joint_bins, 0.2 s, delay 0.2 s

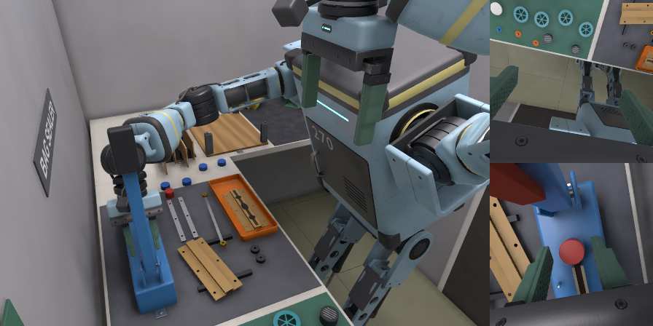R joints 98 9 -81 59 91 -77 -43, 593 5 948, -1 33 -94, 100 1 -1, 43. L joints 170 52 -105 100 134 -115 54, 335 289 1344, 0 0 -100, 0 -100 0, 110. Torso joints 465. Base. Camera 592 634 1529, -31 -79 -53, -93 37 -1

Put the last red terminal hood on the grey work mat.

125 127 127 125 127 131 126 99 128 128 128 128 128 128 128 255 128 128 128 128
